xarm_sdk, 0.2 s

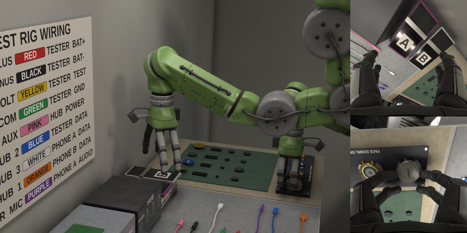R 215 43 825, 0 0 -100, -36 93 0, 39, tips 18 -27 131, 18 28 131, -18 23 130, -18 -24 130. L 434 357 932, 1 0 -100, 88 -48 1, 126, tips 18 74 147, 18 -74 147, -18 -74 147, -18 74 147. Base. Camera -363 1279 1412, 61 -74 -29, -77 -64 2
right.set_servo_cartesian([214.6, 42.9, 825.4, -179.8, -0.2, -158.7])
right.set_gripper_position(260)
right.move_thumb(18.4, -27.0, 131.0)
right.move_index(18.4, 27.6, 130.6)
right.move_middle(-18.4, 23.5, 129.6)
right.move_ring(-18.4, -23.6, 129.8)
left.set_servo_cartesian([433.8, 357.4, 932.1, 179.6, 0.0, 61.3])
left.set_gripper_position(850)
left.move_thumb(18.4, 74.0, 146.6)
left.move_index(18.4, -74.1, 146.5)
left.move_middle(-18.4, -74.1, 146.5)
left.move_ring(-18.4, 74.1, 146.5)
base.move(0.0, 0.0, 0.0)

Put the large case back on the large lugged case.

right.set_servo_cartesian([215.2, 33.9, 824.8, -179.7, -0.1, -186.2])
right.set_gripper_position(158)
right.move_thumb(18.4, -22.9, 130.0)
right.move_index(18.4, 21.6, 129.6)
right.move_middle(-18.4, 21.5, 128.6)
right.move_ring(-18.4, -21.6, 128.8)
left.set_servo_cartesian([433.7, 357.4, 932.3, 179.5, 0.0, 61.3])
